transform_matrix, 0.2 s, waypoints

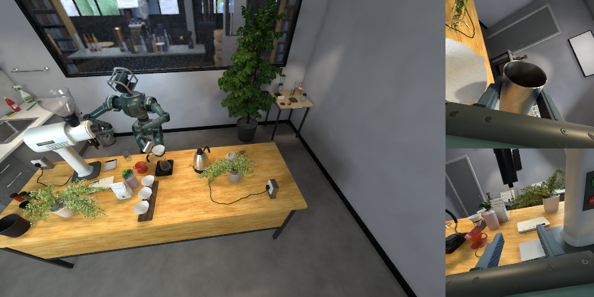R 490 -123 209, 93 36 -9, 36 -93 1, 60. L 693 450 361, 73 67 -12, 48 -38 79, 57. Base. Camera 1587 1127 1274, -71 -6 -70, -8 100 0
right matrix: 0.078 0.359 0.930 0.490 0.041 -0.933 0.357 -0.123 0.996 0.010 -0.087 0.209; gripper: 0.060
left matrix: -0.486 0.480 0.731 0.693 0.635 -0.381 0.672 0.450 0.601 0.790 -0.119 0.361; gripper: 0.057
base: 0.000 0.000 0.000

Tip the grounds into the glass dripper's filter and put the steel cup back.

right matrix: 0.075 0.358 0.931 0.490 0.040 -0.934 0.356 -0.123 0.996 0.010 -0.085 0.210
left matrix: -0.591 0.341 0.731 0.692 0.693 -0.249 0.677 0.453 0.413 0.906 -0.090 0.360; gripper: 0.047
